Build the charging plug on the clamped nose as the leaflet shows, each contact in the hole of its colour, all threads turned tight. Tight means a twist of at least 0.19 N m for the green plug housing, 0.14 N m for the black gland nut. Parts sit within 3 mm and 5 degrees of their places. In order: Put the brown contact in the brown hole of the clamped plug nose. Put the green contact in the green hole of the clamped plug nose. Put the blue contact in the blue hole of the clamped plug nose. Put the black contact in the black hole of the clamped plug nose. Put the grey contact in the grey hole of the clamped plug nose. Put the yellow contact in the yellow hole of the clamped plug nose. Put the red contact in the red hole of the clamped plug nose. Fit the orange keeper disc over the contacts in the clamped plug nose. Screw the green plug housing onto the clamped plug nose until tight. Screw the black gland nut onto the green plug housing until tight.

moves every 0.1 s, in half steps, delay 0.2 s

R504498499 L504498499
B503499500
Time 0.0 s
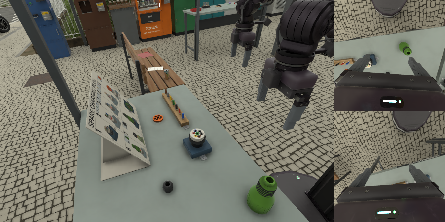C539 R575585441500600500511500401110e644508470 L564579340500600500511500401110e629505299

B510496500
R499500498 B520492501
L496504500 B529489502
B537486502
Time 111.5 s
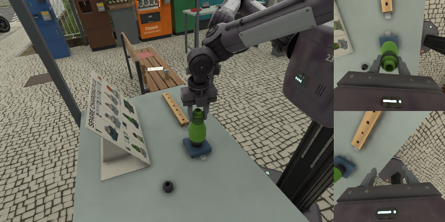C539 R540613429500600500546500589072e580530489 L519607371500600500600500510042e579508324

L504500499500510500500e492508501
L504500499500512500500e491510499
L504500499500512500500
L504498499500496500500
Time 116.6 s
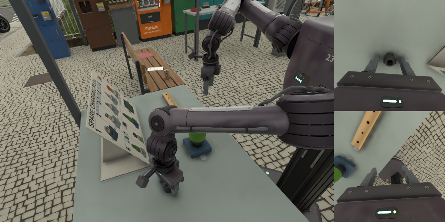C539 R540612429500600500546500589072e580529489 L489646328500600500432500574058e559556309

hold
hold
L506500498500500500460
L506500498500500500490
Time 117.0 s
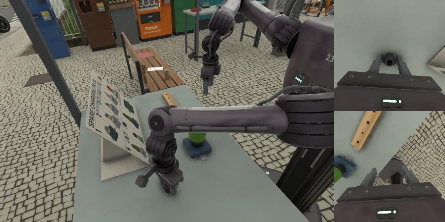C539 R540613429500600500546500589072e580529489 L489646328500600500432500574035e559556309

L506500498500500500490
L506494498500498500490
L504472499500486500500e500484504
L504444500500470500500
L509420505500448500500e505460502
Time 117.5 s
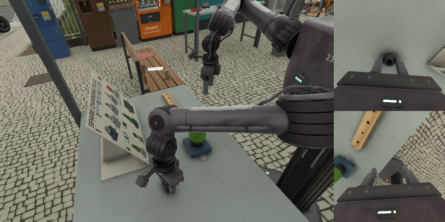C539 R539613428500600500546500589072e580530489 L489644328500600500429500571035e559554308

L514410509500428500500e509446505
L520408518500420500500e512438508
L525412525502418499500e515436511
L531418535502416499500e519436514
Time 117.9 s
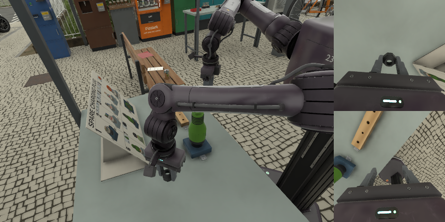C539 R540612428500600500546500589072e580530489 L491625331499600500404499529035e562542307

L535424544500416500500e521440520
L542432552500416500500e519448520
L547442559502418499500e518456519
L549450564502418499500e520458522
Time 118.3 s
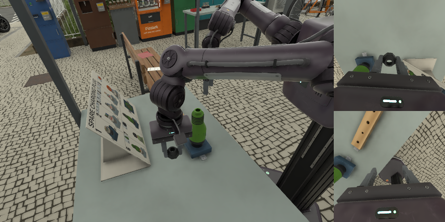C539 R540613429500600500546500589072e580530489 L498608340499600500406499467035e567527309

L552456565501416497500e519462527
L553460567502416499500e520464529
L553462569500416500500e518468529
L553464567500418500500e516474530
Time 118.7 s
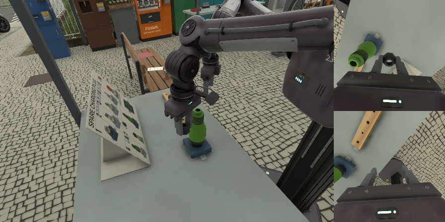C539 R540613429500600500546500589072e580530489 L508598355499600500443500418035e572518313

L549468563502422499500e514480529
L538488547502436499500e506492521
L525506531502452499500
L514510514502474499500
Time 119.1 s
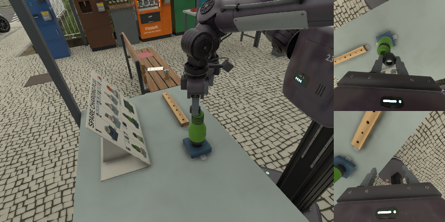C539 R540613429500600500546500589072e580530489 L518593369500600500496500400035e576513318

hold
hold
hold
L504508499
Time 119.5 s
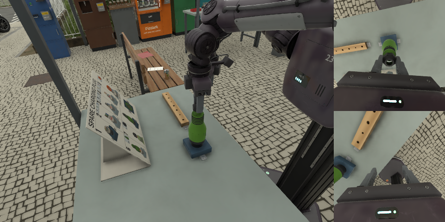C539 R539613428500600500546500589072e580529489 L519594371500600500508500400035e575514318

L502518499
L501518497
L503512497
L504506499
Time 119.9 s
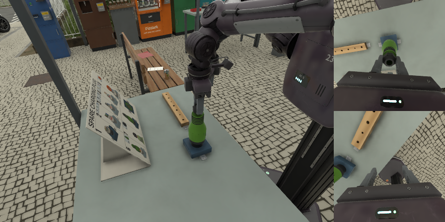C539 R540613429500600500546500589072e580530489 L519597371500600500508500400035e573516317

hold
L503504497500500500500
hold
L503504497500508500500
L503502497500546500500
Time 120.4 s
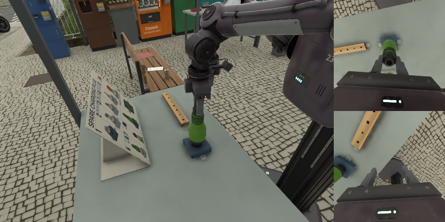C539 R540613429500600500546500589072e580530489 L519597371500600500508500400035e573516317

L503502497500588500500e513480516
L503502497500606500500
L504502499500610500500
L502502499500610500500e519480520
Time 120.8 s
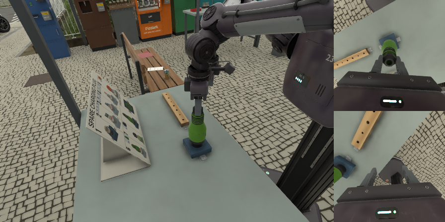C539 R540612428500600500546500589072e580529489 L519597371500600500464500407035e576512319

L502502499500610500500
L504502499501610502500
L504502499500610500500
L504502499500610500500
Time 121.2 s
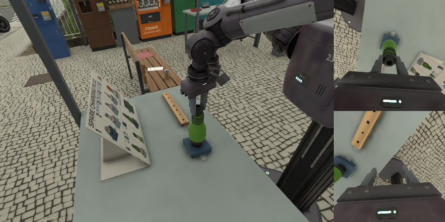C539 R540612428500600500546500589072e580529489 L519597370500600500407500463035e580507322

L504502499500610500500
L504502499500610500500e503500512
L504502499500610500500e497504503
L504502499500610500500e497504503
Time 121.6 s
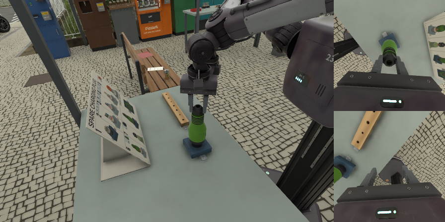C539 R540613429500600500546500589072e580529489 L519597370500600500410500544035e583505325

L504502499500610500500e495504504
L504502499500610500500e494506502
L504502499500610500500e497504503
L504502499500610500500e497504503
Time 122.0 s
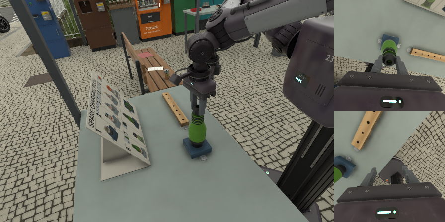C539 R540612429500600500546500589072e580529489 L519597371500600500472500596035e584505325

L504502499500610500500e494504502
L506502498500610500500e494504502
L506502498500610500500e498502505
L506502498500610500500e498504505
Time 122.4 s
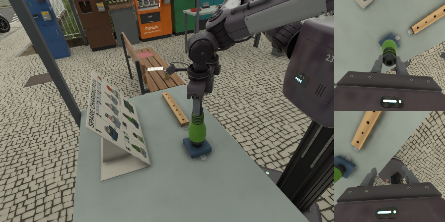C539 R540612429500600500546500589072e580529489 L519597371500600500552500585035e584505325

L506502498500610500500e495504504
L505502496500608500500e493506503
L503502497500602500500e493506503
L503502497500564500500
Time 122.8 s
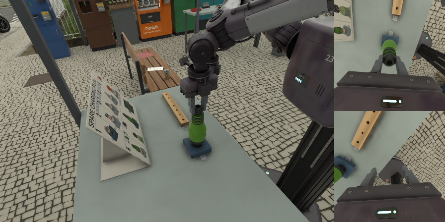C539 R540612429500600500546500589072e580529489 L519598371500600500598500519035e584504325

L503502497500522500500
hold
hold
L501498497500500500500
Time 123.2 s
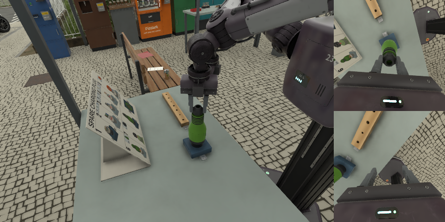C539 R540612429500600500546500589072e580529489 L519598371500600500598500480035e584504325

hold
hold
hold
L503498497500498500511
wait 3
L504500499
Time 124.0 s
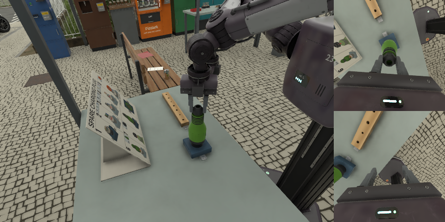C539 R540613429500600500546500589072e580529489 L519598371500600500598500480035e584504325

hold
L502500499500482500500
L504498499500438500500
L503498497500402500500
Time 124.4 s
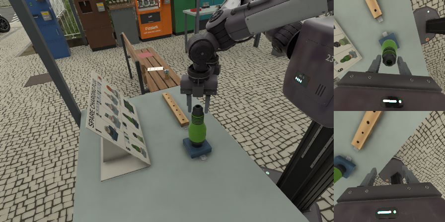C539 R540612428500600500546500589072e580529489 L519598371500600500598500482046e584505325

L503498497500390500500
L503498497500388500500
L504498499500388500500
L504500499500388500500
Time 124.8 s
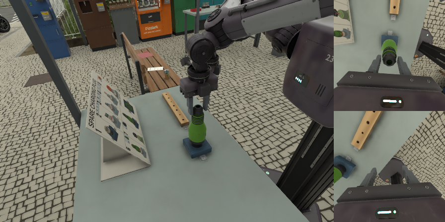C539 R540612428500600500546500589072e580529489 L519598371500600500586500551046e579509321

L504500499500388500500
L504500499500388500500
L503498497498388501500e489514500
L501498497498388501500e496506506
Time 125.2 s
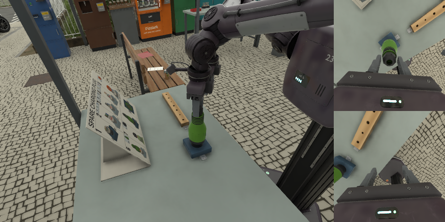C539 R540613429500600500546500589072e580530489 L519598371500600500517500599046e574515318

L504498499500388500500e496504506
L504500499500388500500e498502505
L504500499500388500500e500498506
L504500499500388500500e500502504
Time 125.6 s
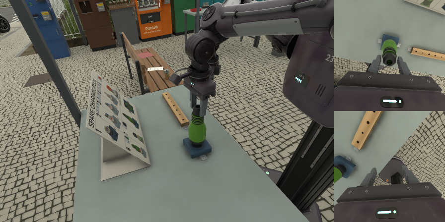C539 R540612429500600500546500589072e580529489 L519597371500600500437500578046e574515318

L503498497500386500500e497506503
L501498497500386500500e498504505
L502498499500388500500e500500506
L504500499500388500500e498502505
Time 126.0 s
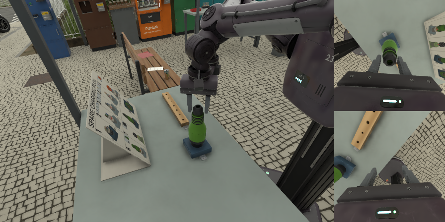C539 R540613429500600500546500589072e580530489 L519597370500600500400500503046e574515318

L504500499500388500500e496504501
L503498497500386500500e497504503
L503498497500386500500e497504503
L504498499500406500500e498502505
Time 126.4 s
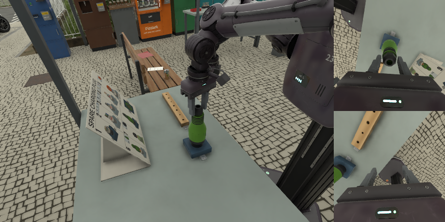C539 R540612429500600500546500589072e580529489 L519598371500600500432500427046e574515318

L504500499501448502500
hold
hold
hold
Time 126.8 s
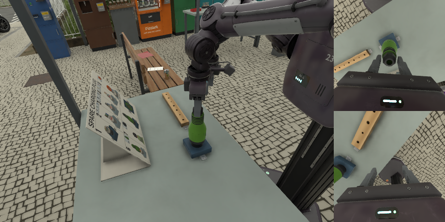C539 R540612429500600500546500589072e580529489 L519598371500600500481500402046e573515317

L502498499500500500460
L502498499500500500460
L504498499500500500460
hold
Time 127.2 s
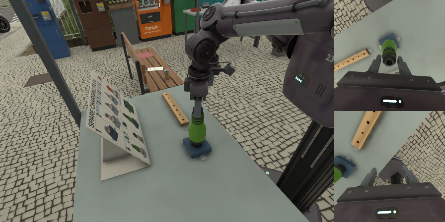C539 R540613429500600500546500589072e580529489 L519598371500600500481500402045e573515317

L503498497500500500490
L503498497500500500490
L504498499500516500490
L504498499500558500500
L502498499500590500500e514482520
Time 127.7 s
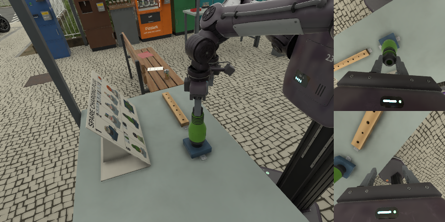C539 R540613429500600500546500589072e580529489 L519598371500600500479500402035e574515317

L502500499500602500500
L502500499500604500500
L502500499500602500500e519480520
L504500499500602500500
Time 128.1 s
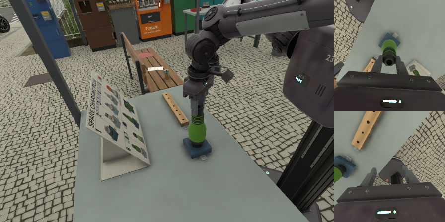C539 R540612428500600500546500589072e580530489 L519598371500600500423500436035e577511320

L504500499500604500500
L502500499500604500500
L504498499500604500500
L504498499500604500500e508492514
